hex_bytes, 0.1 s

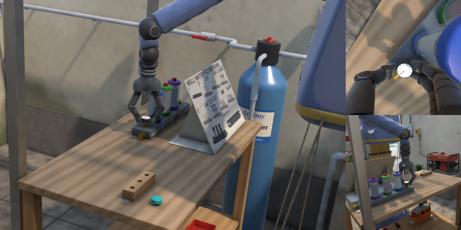R -51 724 1889, 1 100 0, 97 -1 24, 30, tips 0 -26 177, 15 26 178, -15 27 178. Base. Camera 798, 3 35 94, 100 -8 0

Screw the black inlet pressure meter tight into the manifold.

8008008007FD7FCA66E7480081A7F38007EF7FE8007E67F3800800800
